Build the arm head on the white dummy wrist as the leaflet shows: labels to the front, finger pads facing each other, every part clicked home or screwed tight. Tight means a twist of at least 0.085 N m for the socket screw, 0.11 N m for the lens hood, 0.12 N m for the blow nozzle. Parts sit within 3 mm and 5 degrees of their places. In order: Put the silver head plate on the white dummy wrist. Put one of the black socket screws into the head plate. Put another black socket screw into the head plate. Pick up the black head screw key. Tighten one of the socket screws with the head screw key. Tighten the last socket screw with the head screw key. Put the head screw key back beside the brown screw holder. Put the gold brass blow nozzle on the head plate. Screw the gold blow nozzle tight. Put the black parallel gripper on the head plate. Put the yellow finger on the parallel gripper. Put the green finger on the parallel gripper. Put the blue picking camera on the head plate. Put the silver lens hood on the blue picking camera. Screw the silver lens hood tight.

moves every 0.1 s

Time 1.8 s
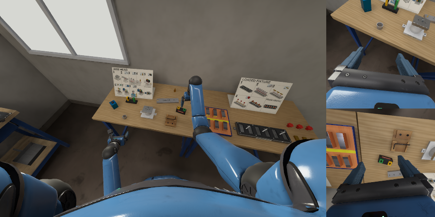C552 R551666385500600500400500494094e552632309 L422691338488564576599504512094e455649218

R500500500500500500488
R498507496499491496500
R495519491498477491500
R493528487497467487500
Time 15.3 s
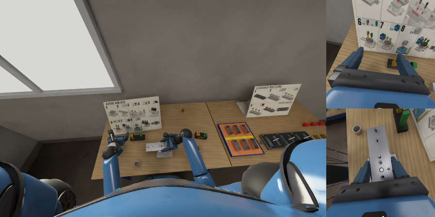C552 R499701317437577495493500600058e556653243 L422691338488564576599504512094e455649218

hold
hold
hold
hold
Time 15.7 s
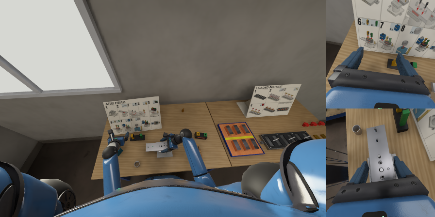C552 R499701317437577495493500600072e556653242 L422691338488564576599504512094e455649218

R500496499 L497497495498500503500
R500490499 L490494487493501509500
R500485499 L486492483491501512500
R500481500 L487492484491501511500
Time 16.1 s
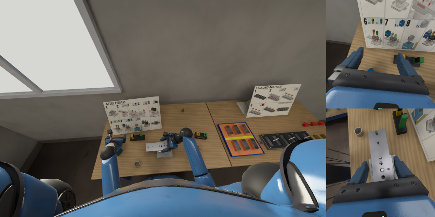C552 R499696317437577495493500600072e556653242 L418689333480569570598518510094e455649216

R500480500 L491494488494501508500
R500479501 L495497495497500504500
R500481500500500500460
R500484500500500500460
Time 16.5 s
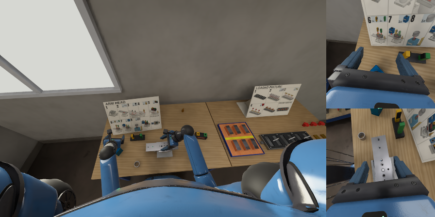C552 R499688317437578496493500600072e555653243 L416688330477571567597524508094e455649216

R500489500500500500460
hold
R500499500500500501460
R500500500500500501471
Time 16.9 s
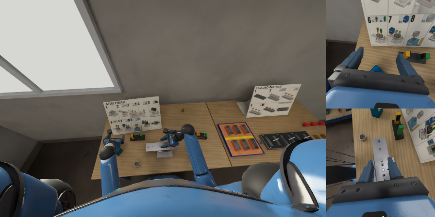C552 R499686317437577496493500600033e555653243 L416688331477571567597524508094e455649216

hold
hold
hold
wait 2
B497496500
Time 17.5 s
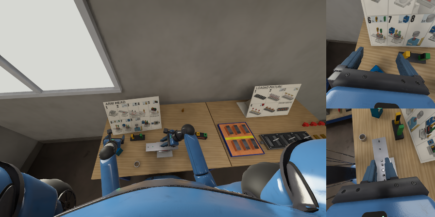C552 R499686317436577496493500600026e555653243 L416688331477571567597524508094e455649216

B491490500
B485484500
R503498497500500500500 B480479500
B476473500
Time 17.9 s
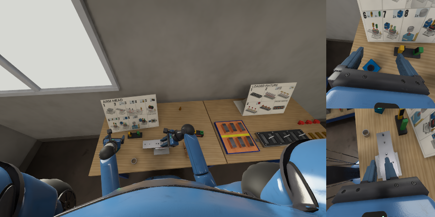C552 R499686317437577495493500600026e556653242 L416688330477571567597524508094e456649215

R502499498 B472468500
B470466501
B469465501
B469465500
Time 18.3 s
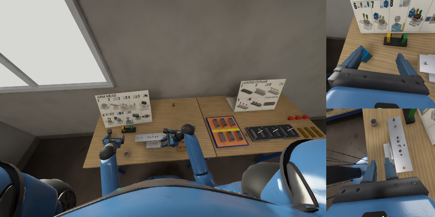C552 R499686317437577496493500600026e553653245 L416687331477571567597524508094e453649217

B470466500
L500500500 B472469500
B475473500
B479477500
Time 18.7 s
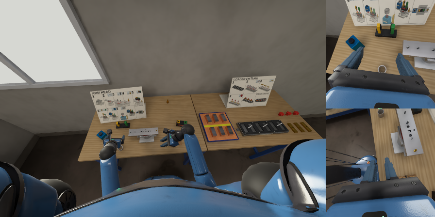C552 R498686317437577496493500600026e553653245 L416687331477571567597524509094e453649218

B484482501
B490489501
hold
hold
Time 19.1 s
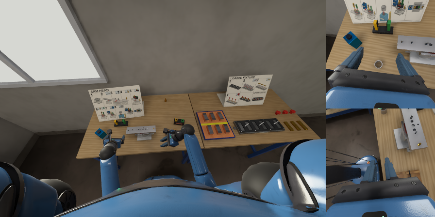C552 R498686318436577496493500600026e554653244 L416687331477571567597524509094e454649216

hold
hold
hold
hold
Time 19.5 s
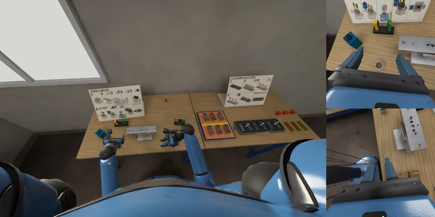C552 R499686317437577495493500600026e556653243 L416688330477571567597524508094e456649215

hold
hold
hold
hold
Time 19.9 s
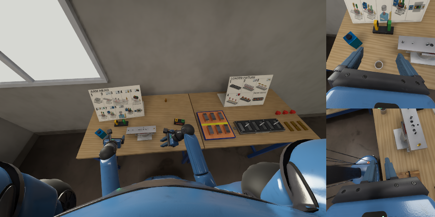C552 R499686317437577496493500600026e555653243 L416688331477571567597524508094e455649216

R507512508501500491500
R516525516502500481500
R521531521502500477500
R522532523502500475500
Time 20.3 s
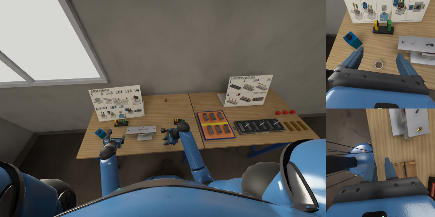C552 R504695323456590497493500600026e554653249 L416688331477571567597524508094e455649216

R523532524502500474500
R522530523502500475500
R518524518502500479500
R513517513502500485500
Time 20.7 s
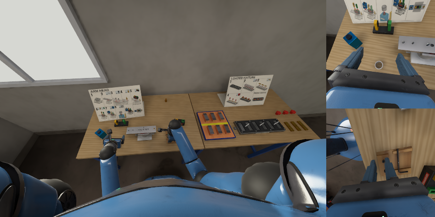C552 R514709333493600499493500600026e550653259 L416688330477571567597524508094e456649216

R508510508501500491500
R505505504501500495500
R503502501501500497500
R501501500
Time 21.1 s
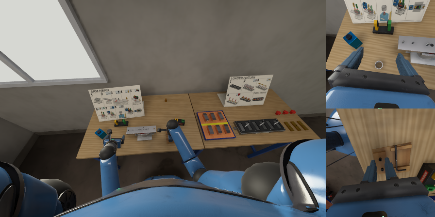C552 R516711335500600500493500600026e548652262 L416688331477571567597524508094e455649216

hold
hold
R500500500
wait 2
R501509500
R502516500500500500474
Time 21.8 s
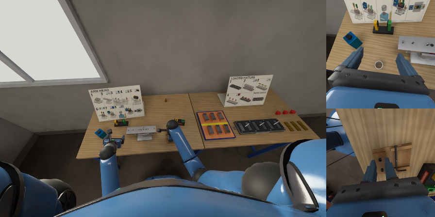C552 R516713335500600500493500600026e548652262 L416688331477571567597524508094e455649216

R501511500
R500503500
hold
hold
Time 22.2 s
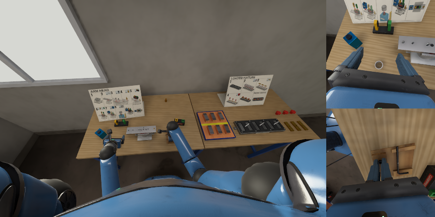C552 R517716335500600501493499600009e549652261 L416688331477571567597524508094e455649216

hold
hold
hold
R500490500
R500479500
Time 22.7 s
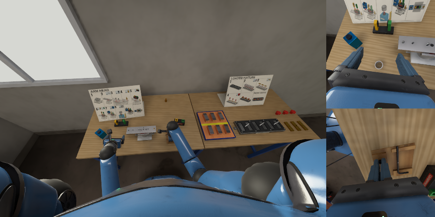C552 R517714335500600501493499600008e549653261 L416688331477571567597524508094e455649216

R500470500
R499463500
R495456501
R488454503
